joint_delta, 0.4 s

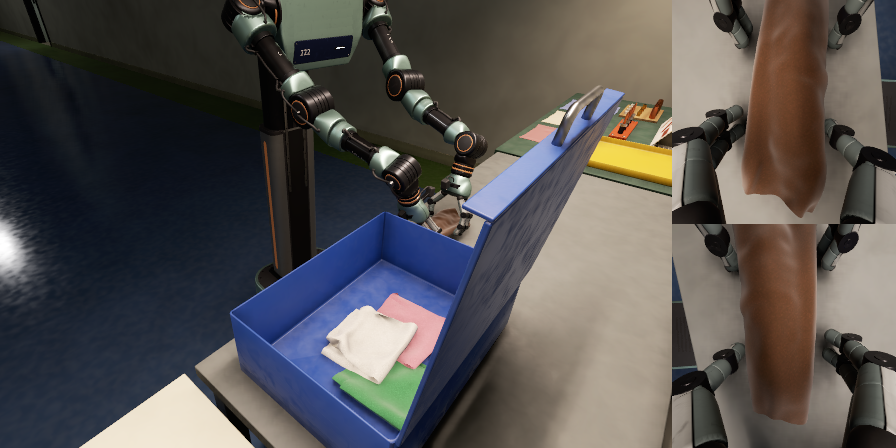R joints 42 -9 35 17 -72 1, 620 -58 840, 6 38 -92, 100 -1 6, 86, tips 0 -52 145, 12 52 147, -12 51 147. L joints 43 -10 34 16 -71 2, 620 47 842, 6 -39 -92, -100 -1 -6, 87, tips 0 52 146, 12 -52 147, -12 -52 147. Torso joints 823. Base. Camera 1163 -826 1458, -64 55 -54, 65 76 0

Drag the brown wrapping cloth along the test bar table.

R485500525502493500489t500504500i500492500m500492500 L480498535494492502489t500496500i500507500m500508500 B500500500
